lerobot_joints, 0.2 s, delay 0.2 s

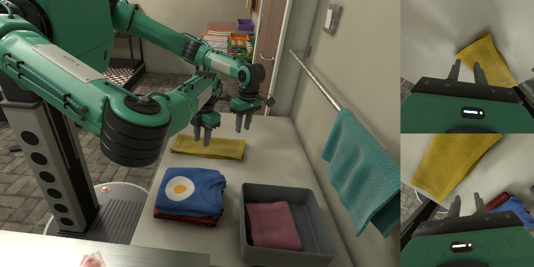R joints 73 27 -94 105 74 -83 28, 504 -57 96, -3 1 -100, 79 -62 -2, 33. L joints 62 16 -71 76 63 -94 3, 649 53 93, -2 -1 -100, -78 -63 2, 33. Torso joints 686. Base. Camera 561 -734 571, -8 83 -55, 99 11 3
{"right_j1.pos": 73.3, "right_j2.pos": 27.2, "right_j3.pos": -94.1, "right_j4.pos": 105.1, "right_j5.pos": 73.7, "right_j6.pos": -82.7, "right_j7.pos": 27.5, "right_grip.pos": 30, "left_j1.pos": 62.4, "left_j2.pos": 16.4, "left_j3.pos": -70.5, "left_j4.pos": 76.1, "left_j5.pos": 62.8, "left_j6.pos": -93.7, "left_j7.pos": 3.1, "left_grip.pos": 30, "t1.pos": 685.6, "forward.pos": 0.0, "left.pos": 0.0, "turn_left.pos": 0.0}

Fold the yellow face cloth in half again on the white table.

{"right_j1.pos": 74.4, "right_j2.pos": 22.7, "right_j3.pos": -93.3, "right_j4.pos": 92.1, "right_j5.pos": 78.8, "right_j6.pos": -81.9, "right_j7.pos": 1.5, "right_grip.pos": 30, "left_j1.pos": 63.3, "left_j2.pos": 18.4, "left_j3.pos": -71.5, "left_j4.pos": 75.1, "left_j5.pos": 66.2, "left_j6.pos": -93.3, "left_j7.pos": -16.0, "left_grip.pos": 30, "t1.pos": 685.6, "forward.pos": -0.1, "left.pos": 0.0, "turn_left.pos": 0.0}
